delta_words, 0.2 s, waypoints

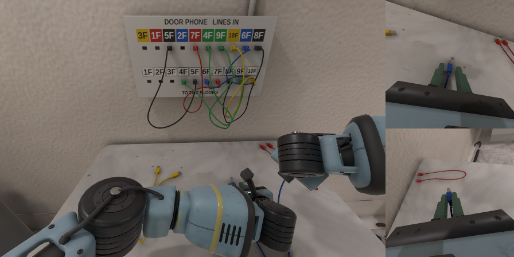R 299 345 337, 48 71 51, 55 20 -81, 12. L 145 442 360, -11 50 86, 99 -1 13, 28. Base. Head 2 31. Camera 1208, 0 51 86, 100 0 0

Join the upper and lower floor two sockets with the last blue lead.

R right 0 close 12 L right 1 down 12 away 6 ccw 1 B500500500
